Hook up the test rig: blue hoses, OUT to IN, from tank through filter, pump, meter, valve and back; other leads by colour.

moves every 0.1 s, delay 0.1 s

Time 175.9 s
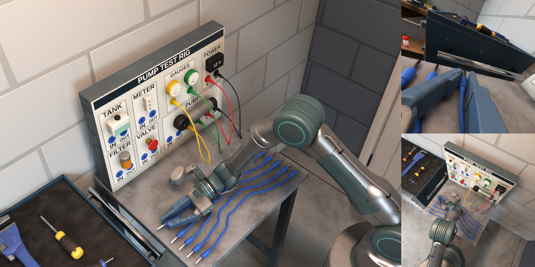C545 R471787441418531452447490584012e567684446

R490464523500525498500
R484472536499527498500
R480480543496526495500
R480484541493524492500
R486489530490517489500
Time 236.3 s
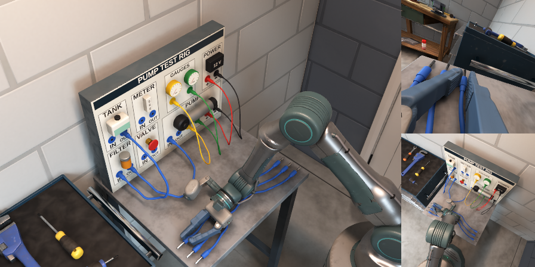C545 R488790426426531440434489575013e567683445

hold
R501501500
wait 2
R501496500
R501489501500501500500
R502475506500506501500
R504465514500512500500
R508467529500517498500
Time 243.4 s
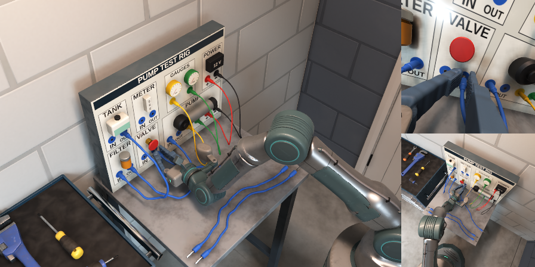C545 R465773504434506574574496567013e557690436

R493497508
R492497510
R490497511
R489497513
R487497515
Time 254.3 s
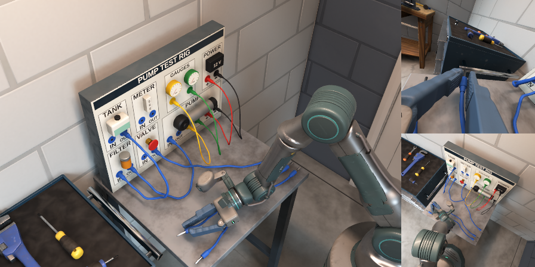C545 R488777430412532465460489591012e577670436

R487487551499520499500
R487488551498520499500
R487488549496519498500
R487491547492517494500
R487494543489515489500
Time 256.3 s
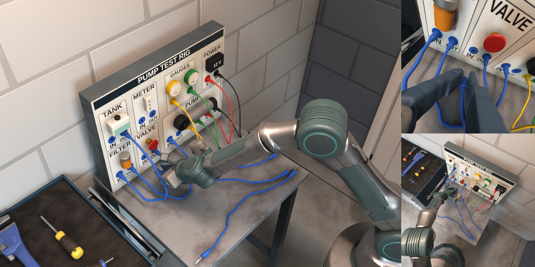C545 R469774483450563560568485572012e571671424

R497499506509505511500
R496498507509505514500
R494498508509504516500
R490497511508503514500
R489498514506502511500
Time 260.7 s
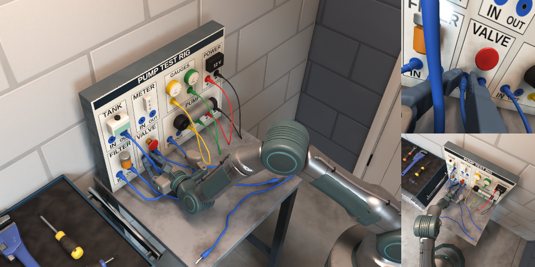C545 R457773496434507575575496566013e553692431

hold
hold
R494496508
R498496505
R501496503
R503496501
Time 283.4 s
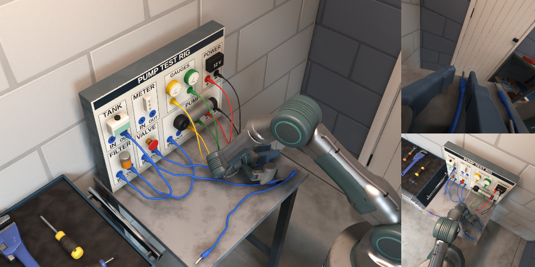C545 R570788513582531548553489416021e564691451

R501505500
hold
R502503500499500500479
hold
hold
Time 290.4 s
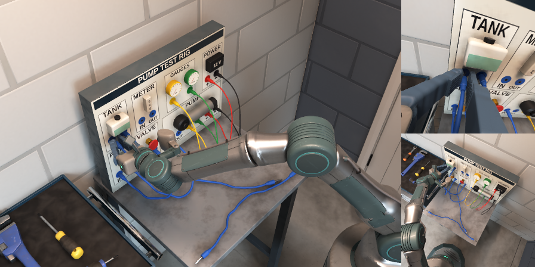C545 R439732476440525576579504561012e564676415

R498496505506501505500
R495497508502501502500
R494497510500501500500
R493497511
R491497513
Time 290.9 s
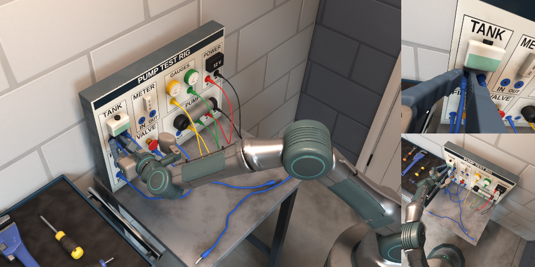C545 R439732477439516577579504561012e561678415

R489497515
R486497517
R484497519
R482497521
R481497523
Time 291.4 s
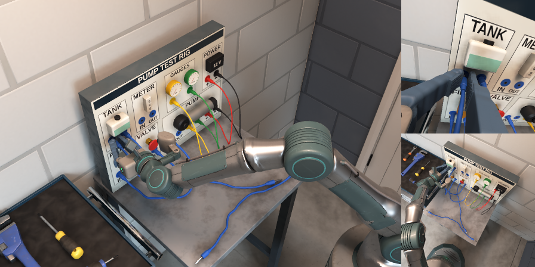C545 R439732477439517577579503562011e561679416

R480497524
R497502503500500500500
hold
hold
R498501504
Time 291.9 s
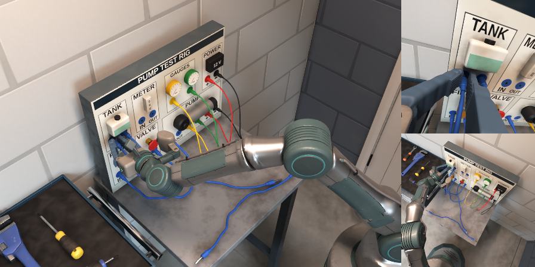C545 R438732477438518577578503562012e562678416

hold
R499501503
hold
R500500502
R501500501
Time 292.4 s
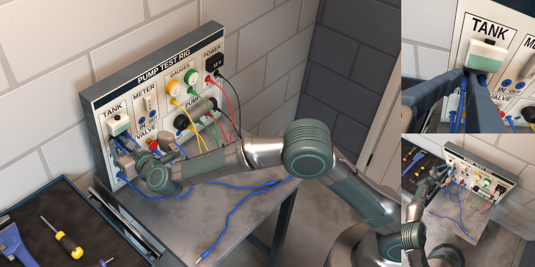C545 R438732477438518577578503562012e562678416

R502499500
R503499500
R503499500500500500500
R503498500500498500500
R504498499500497500500
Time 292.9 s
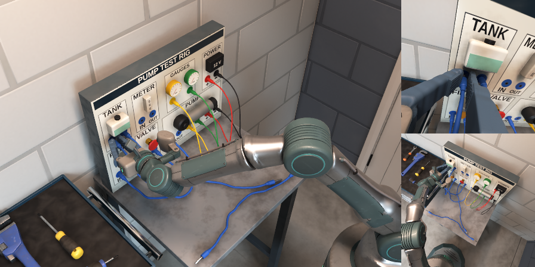C545 R438732477438518576578503563012e562677416

hold
hold
R503498499500500500500
hold
hold
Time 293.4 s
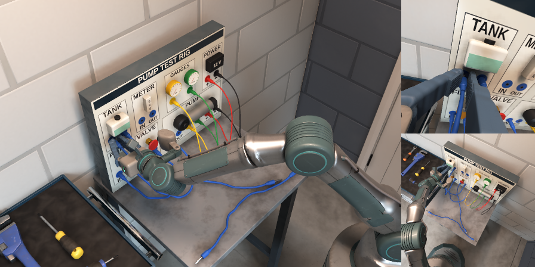C545 R438732477435518574576503565012e564676416

hold
R501498500
R500498502
R499498503
R497499504
R496499506
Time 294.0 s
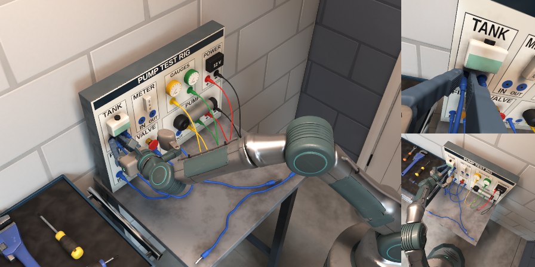C545 R438732478436518574576503565012e563676416

R496499506
R501499500
hold
hold
hold
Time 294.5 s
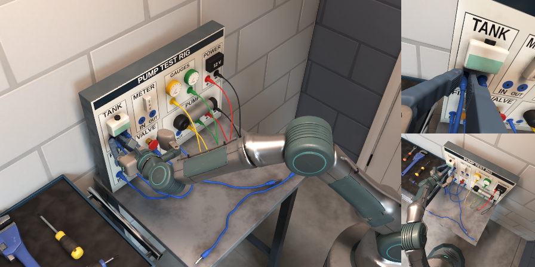C545 R438732478435518574576503565012e563676416

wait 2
R501497502503500505500
R501496502507500509500
R500495503510500510500
R499495503509501509500
R497496505
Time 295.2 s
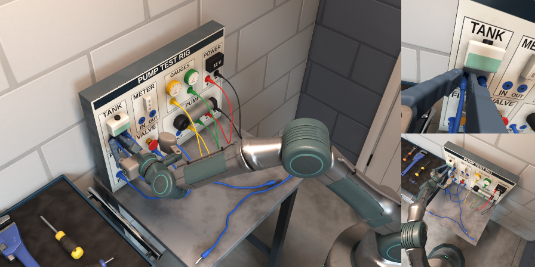C545 R438732478434505575575504566012e561678417

R494497508
R492497510500500501500
R491498512
R489498513
R488498515
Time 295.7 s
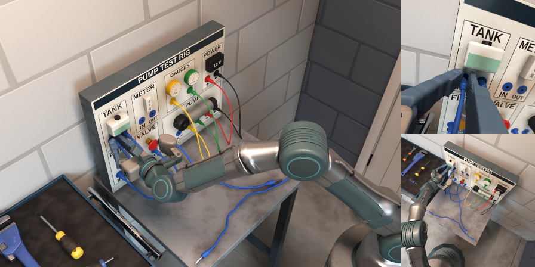C545 R438731478434501575575505566012e559680417

R486498516
R486498517
R487498516
R487498516
hold
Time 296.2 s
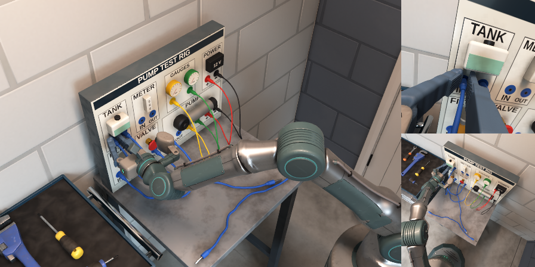C545 R436731480434501575575505566011e558682418

hold
R495498508501501501500
R502499501500501500510
R504499500500501500507
R505499501
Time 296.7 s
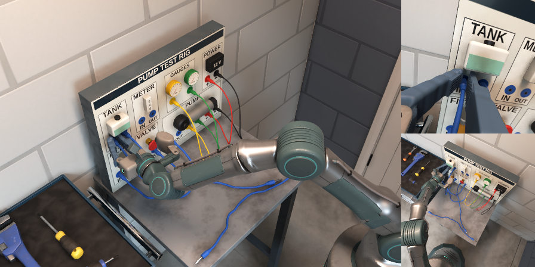C545 R436731480434502575575504566011e559681418

R507497497
R511494491
R517492484
R524490478499501500504
R532487470498501499500
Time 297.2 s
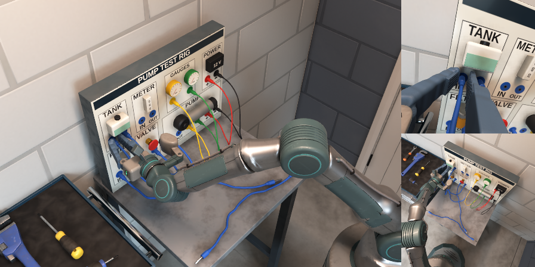C545 R440730477434502575575504566018e562677416

R538485463496501497513
R543488458495501496500
R546493455495501495508
R546496455495501495500
R547497457495501495505
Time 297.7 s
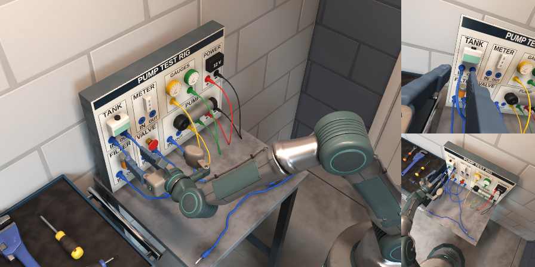C545 R460725456435510575576505565040e579663406

R550504470494505496500
R552513486493511497500
R550521505492517498500
R549526518493522499500
R548528524494525499500
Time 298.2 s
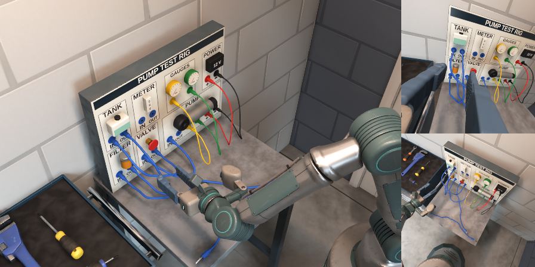C545 R486730444447522582585507553045e593656400

R548528524494526498500
R549527523495527498500
R549526523496528498500
R548526522497528498500
R547525521497529497500
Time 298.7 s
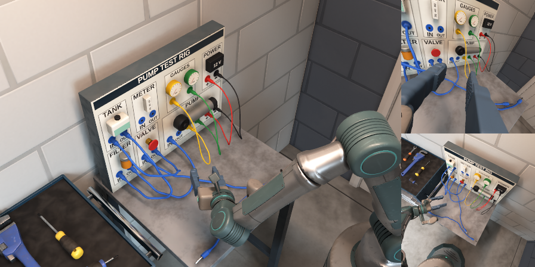C545 R512745457490532594599508508045e586659401

R546524519497529497500
R543524518497529497497
R541522516498528497497
R540521515498528496497
R539520514498528496500
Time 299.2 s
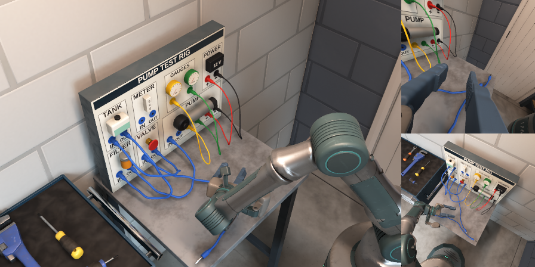C545 R535759467540535585590502457042e574667409

R537519513498528496500
R535518512498528497500
R534518511498527497500
R534519511497527496500
R531520510497526496500
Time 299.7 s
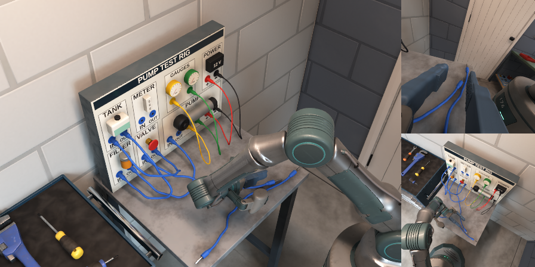C545 R554770474579534551556495418042e564677424

R524521508498520497500
R516521504499513499500
R508516501499506500500
R503510500500502500500
R501504500500500500500
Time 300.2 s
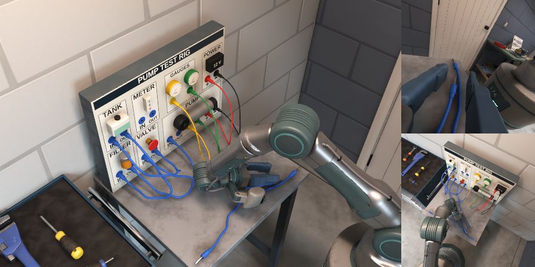C545 R565781478592532522527489404042e560687439

hold
hold
R502499500
hold
hold
R499500500499500504496
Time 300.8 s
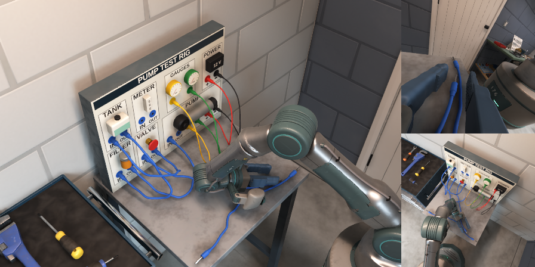C545 R565783478592531522526489404042e559688439

R497501500498499509486
R495501501497499516500
R493502501496499521477
R491502501496499524500
R488503501496499526491
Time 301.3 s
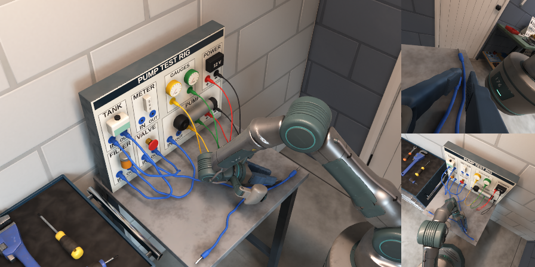C545 R562784478581555521531492405016e566680437

R487503501496499526500
R488503501497499525495
R492506501498499519500
R495510500499499511500
R497512502499500505500
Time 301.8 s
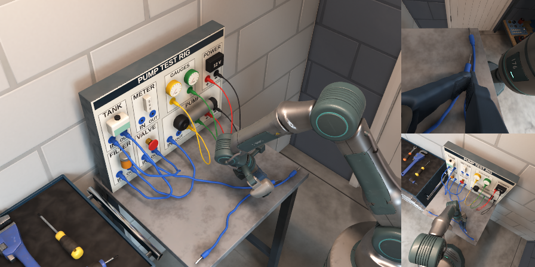C545 R555788479551584519535500406000e581666434

R498511505
R497506511
R495502516
R495502519
R496500518501500500510
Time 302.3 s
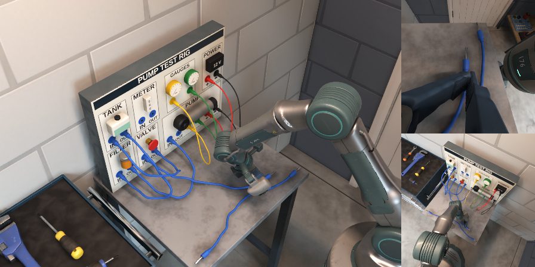C545 R553790484550585518534500406000e579669437

R500490510501500496507
R506482501501500491518
R512483497502500484500
R515490497504500477525
R515496498504501474500
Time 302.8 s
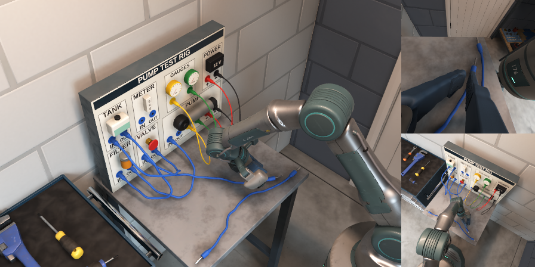C545 R555784487564575520534496406016e576672439

R514497498505501474511
R514496498505501475500
R513495498505500477504
R509496499504500483500
R506497499502500490500
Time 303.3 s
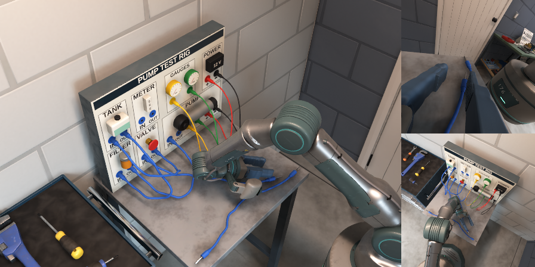C545 R562783486589538523529490405043e561687442

R504498499501500495500
hold
hold
hold
hold
R505502499500502500478
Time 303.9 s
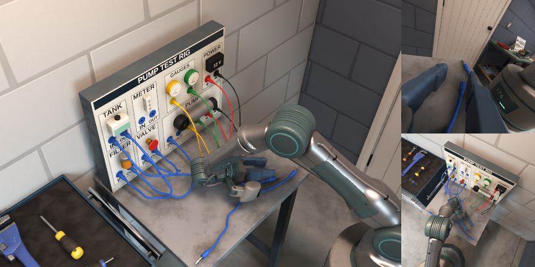C545 R562783486592532524528490405043e559691442

R508505499500504500500
R508509499500504500500
R506510499
R504510499500501500500
R502510499
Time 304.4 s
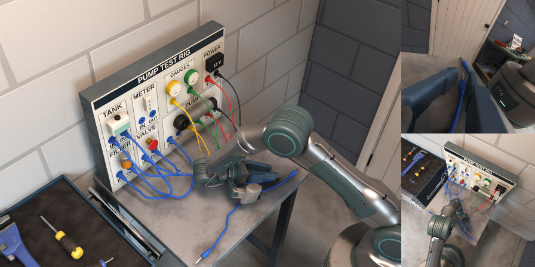C545 R565787485593531519524490403021e558693445

R501508500
R501504500
R501503500
R501503500499500500479
hold
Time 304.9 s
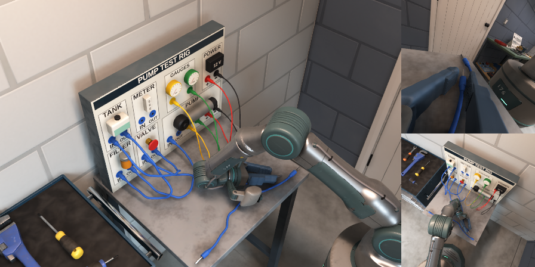C545 R565790485593531519523490403021e557695445

hold
R501502499
hold
hold
hold
hold
